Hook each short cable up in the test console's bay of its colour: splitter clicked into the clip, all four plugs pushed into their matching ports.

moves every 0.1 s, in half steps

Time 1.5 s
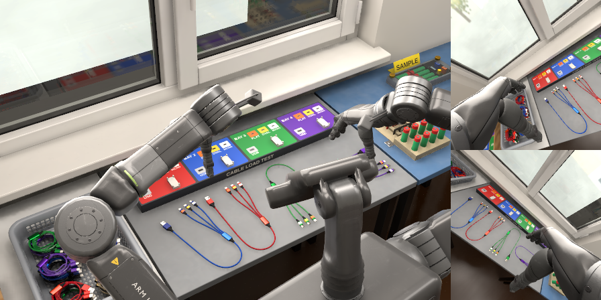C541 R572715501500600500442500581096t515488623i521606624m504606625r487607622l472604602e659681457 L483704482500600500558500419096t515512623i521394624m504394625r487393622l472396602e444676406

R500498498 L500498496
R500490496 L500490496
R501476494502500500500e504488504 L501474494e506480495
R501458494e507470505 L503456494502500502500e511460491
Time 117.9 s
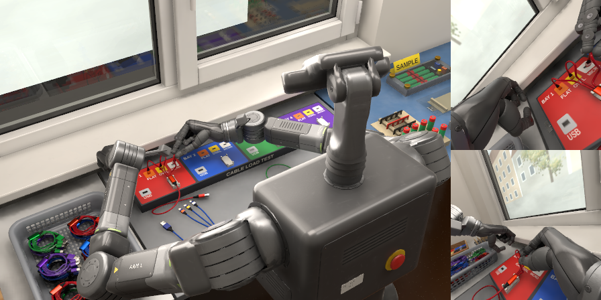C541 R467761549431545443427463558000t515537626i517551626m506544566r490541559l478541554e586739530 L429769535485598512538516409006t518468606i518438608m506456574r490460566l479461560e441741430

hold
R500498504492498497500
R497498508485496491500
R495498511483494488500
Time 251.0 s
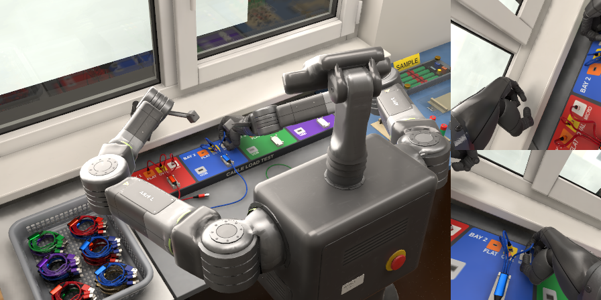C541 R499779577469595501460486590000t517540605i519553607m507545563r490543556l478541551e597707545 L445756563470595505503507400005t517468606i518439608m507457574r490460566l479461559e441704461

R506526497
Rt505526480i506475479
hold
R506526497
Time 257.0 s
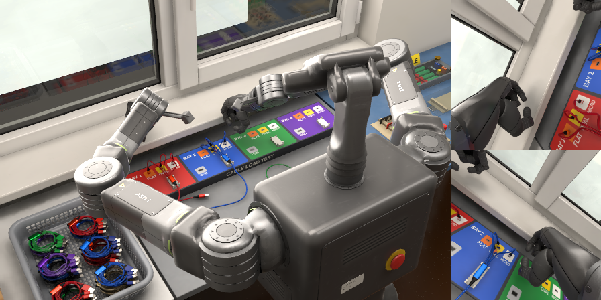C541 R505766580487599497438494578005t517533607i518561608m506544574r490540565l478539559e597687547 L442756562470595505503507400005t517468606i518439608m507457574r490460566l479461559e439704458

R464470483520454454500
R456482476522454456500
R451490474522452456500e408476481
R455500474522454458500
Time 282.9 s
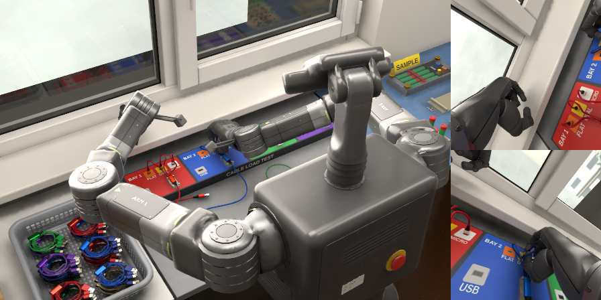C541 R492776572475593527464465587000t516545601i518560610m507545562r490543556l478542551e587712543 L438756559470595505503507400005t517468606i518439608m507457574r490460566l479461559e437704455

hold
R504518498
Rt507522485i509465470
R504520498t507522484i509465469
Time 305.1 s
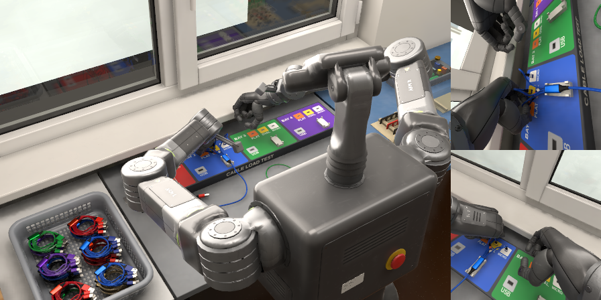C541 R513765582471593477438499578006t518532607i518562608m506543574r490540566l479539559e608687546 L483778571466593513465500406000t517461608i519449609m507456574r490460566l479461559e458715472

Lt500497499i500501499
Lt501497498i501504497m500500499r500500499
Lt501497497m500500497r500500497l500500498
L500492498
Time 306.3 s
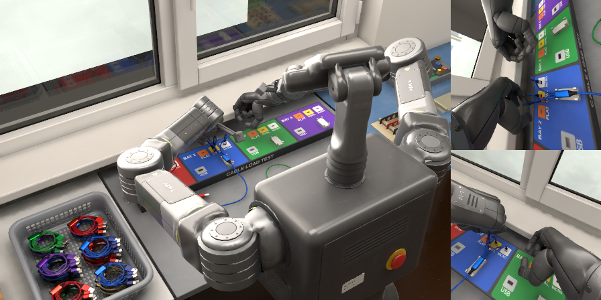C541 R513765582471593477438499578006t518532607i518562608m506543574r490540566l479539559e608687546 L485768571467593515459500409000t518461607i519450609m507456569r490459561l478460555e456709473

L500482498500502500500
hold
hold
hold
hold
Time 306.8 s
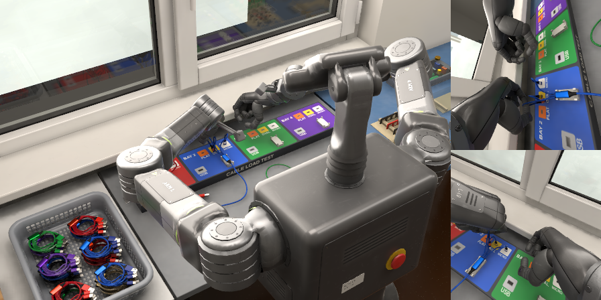C541 R513765582471593477438499578006t518532607i518562608m506543574r490540566l479539559e608687546 L486768571467593515458500409000t518461607i519450608m507456569r490459561l478460555e456709473

L498494496507498511500
L499498494512498523500
L502498496513498527500
L502496498513500527500
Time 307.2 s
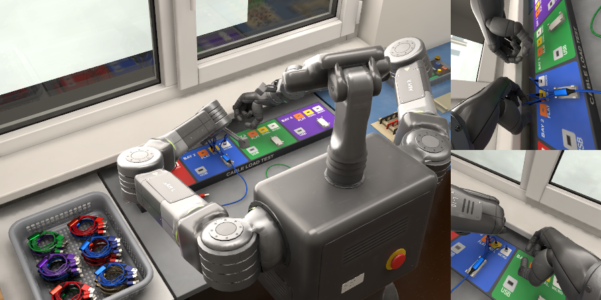C541 R513765582471593477438499578006t518532607i518562608m506543574r490540566l479539559e608687546 L485768571455587520459500409000t518461607i519450608m507456569r490459561l478460555e456709473

L502494498513500527500
L502496496513500529500
L502494496513500529500
L500496496513500527500
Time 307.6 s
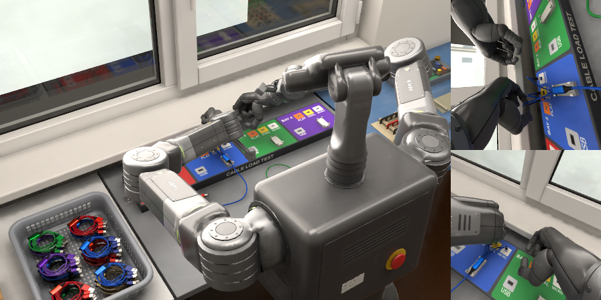C541 R513765582471593477438499578006t518532607i518562608m506543574r490540566l479539559e608687546 L485767571439574528459500409000t518461607i519450608m507456569r490459561l478460555e459710474

L500496498513500527500
L502496498511500527500e519500512
L502494498511500527500
L502492496513500527500
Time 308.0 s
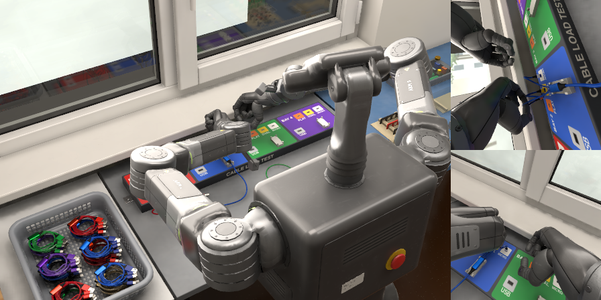C541 R513765582471593477438499578006t518532607i518562608m506543574r490540566l479539559e608687546 L485766571426558533459500409000t518461607i519450608m507456569r490459561l478460555e462711476

L502494496513500527500
L500494496512500525500
L500496498508500517500
L500496498
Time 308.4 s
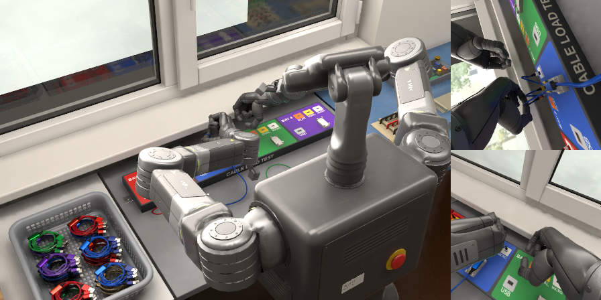C541 R513765582471593477438499578006t518532607i518562608m506543574r490540566l479539559e608687546 L485764571418542538459501409000t518461607i519450608m507456569r490459561l478460555e465712477

hold
hold
R521496508518500494500e516504499
R546494522535500489500e538506494
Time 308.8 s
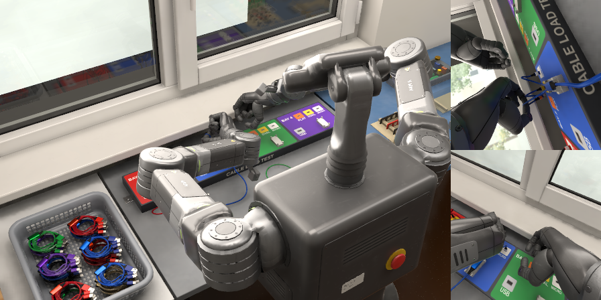C541 R514765583472594481437497578006t518532607i518562608m506543574r490540566l479539559e609687546 L485764571417542538459500409000t518461607i519450608m507456569r490459561l478460555e465712477

R563492534547502486500e561524488
R570494538553502483500e567546484
R568496540553500483500e561550482
R560494537549500485500
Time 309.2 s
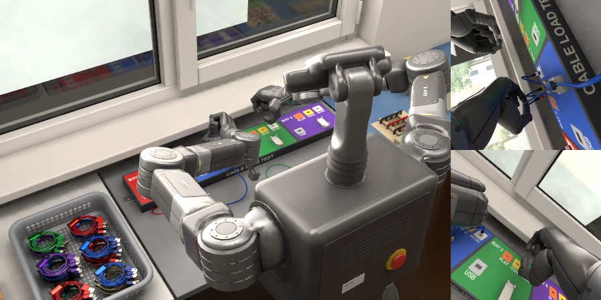C541 R529764592483597515437477574006t518532607i518562608m506543574r490540566l479539559e622694543 L485764571417541538459500409000t518461607i519450608m507456569r490459561l478460555e465712477

R540496524535500489500
R519494510518500494500
hold
hold
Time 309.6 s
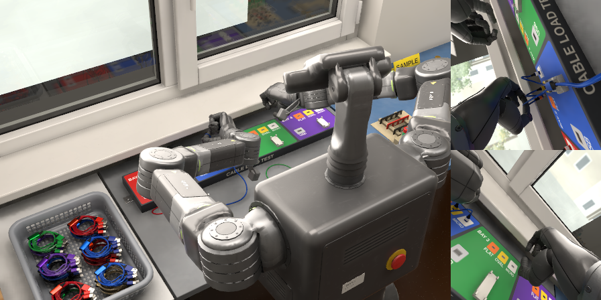C541 R535764596488594530436469570006t518532607i518562608m506543574r490540566l479539559e626697541 L485764571417542538459500409000t518461607i519450608m507456569r490459561l478460555e465712477

hold
L498498498497500490500
L498498498492500483500
L498496498490500479500
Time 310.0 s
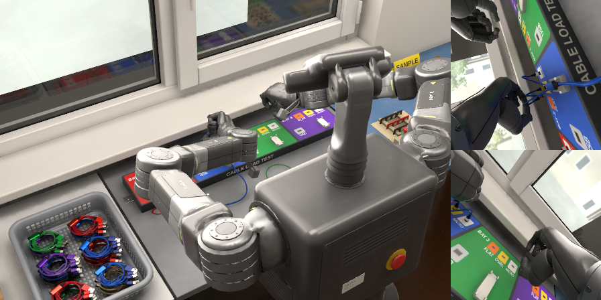C541 R535764596488595530436469570006t518532607i518562608m506543574r490540566l479539559e626697541 L485765571421549536459500409000t518461607i519450608m507456569r490459561l478460555e464712476

L500496498490500477500
L500498498492500477500
L498498496492500477500e487488495
L498498496490500477500
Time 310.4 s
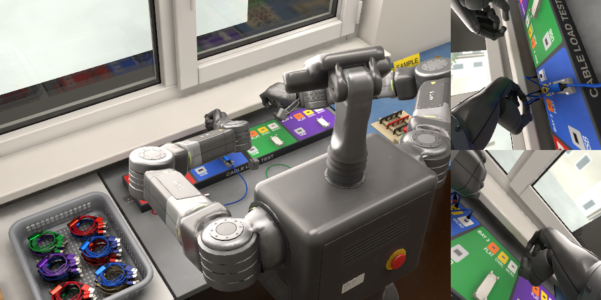C541 R535764596488595530436469570006t518532607i518562608m506543574r490540566l479539559e626697541 L485765571430564532459501409000t518461607i519450608m507456569r490459561l478460555e461711475

L498496498490500479500
L498498498495500486500
L500496498
L500496498500500498500
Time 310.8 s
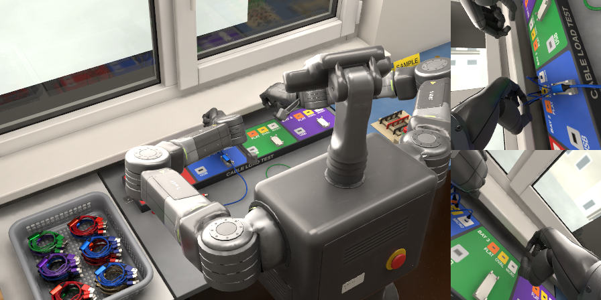C541 R535764596488595530436469570006t518532607i518562608m506543574r490540566l479539559e626697541 L485766570435570530459501409000t518461607i519450608m507456569r490459561l478460555e459709474

L500496498
hold
hold
L498496496494500503500
L497496494488500505500
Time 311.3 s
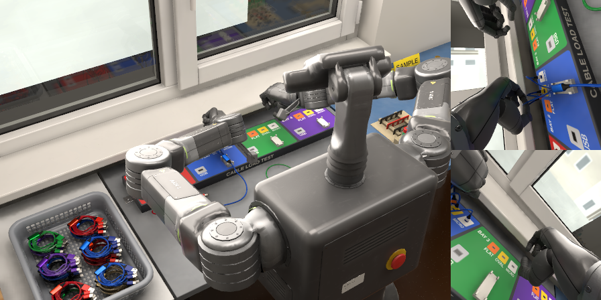C541 R535764596488595530436469570006t518532607i518562608m506543574r490540566l479539559e626697541 L485766570434570528459498409000t518461607i519450608m507456569r490459561l478460555e459709475

L497496494486500505500
L495496494486500505500
L495496494486500505500
L497496494488500505500
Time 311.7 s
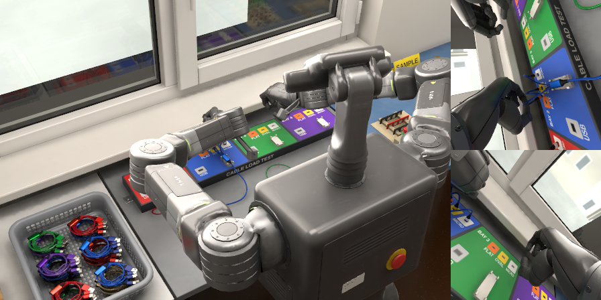C541 R535764596488595530436469570006t518532607i518562608m506543574r490540566l479539559e626697541 L484766569431570521459487410000t518461607i519450608m507456569r490459561l478460555e461707476

hold
hold
L498496498
hold
hold
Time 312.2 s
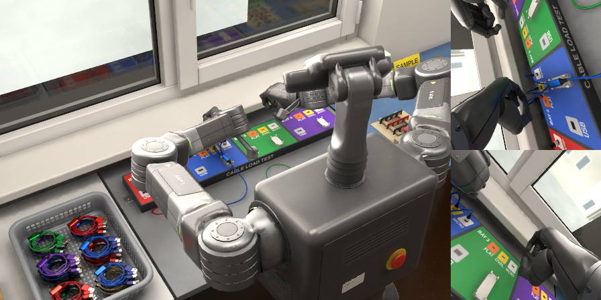C541 R535764596488595530436469570006t518532607i518562608m506543574r490540566l479539559e626697541 L484766569431569520459485410000t518461607i519450608m507456569r490459561l478460555e462706477

hold
L498498498
L498500498
L500502498
hold
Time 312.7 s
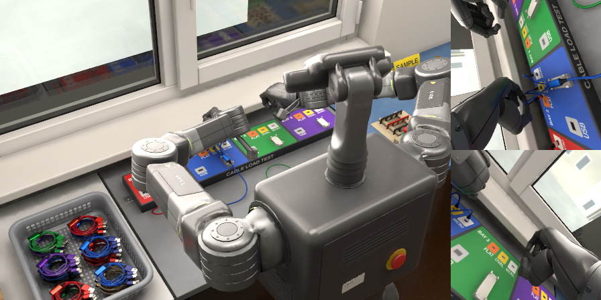C541 R535764596488595530436469570006t518532607i518562608m506543574r490540566l479539559e626697541 L484766569431569520460485410000t518461607i519450608m507456569r490459561l478460555e462706477

R500498498 L500500496498500500500
hold
hold
hold
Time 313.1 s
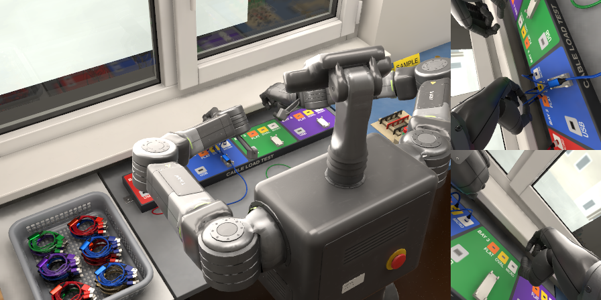C541 R535764596488595530436469570006t518532607i518562608m506543574r490540566l479539559e626697541 L484766569431569519460484410000t518461607i519450608m507456569r490459561l478460555e463706477

Lt500498499i500501498
Lt499504500i499494500m500500502r500500502l501500501
Lt499510501i498485500m500501504r500501503l501502503
Lt499513501i498483500r500502503l500501504
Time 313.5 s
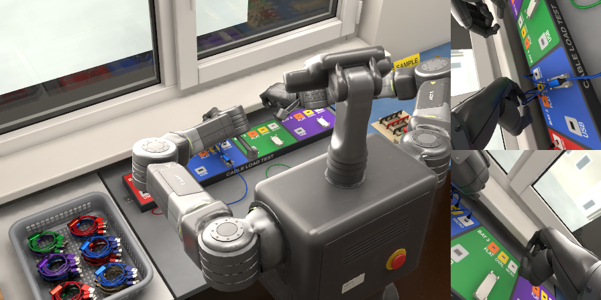C541 R535764596488595530436469570006t518532607i518562608m506543574r490540566l479539559e626697541 L484766569431570519460484410003t517467607i518441607m507457571r490460563l479461557e463706477

L500498498i498485500m499500503r500501503l500501503
Lt500505499i499490500
Li499493500m500499502
Li499496501r500499501
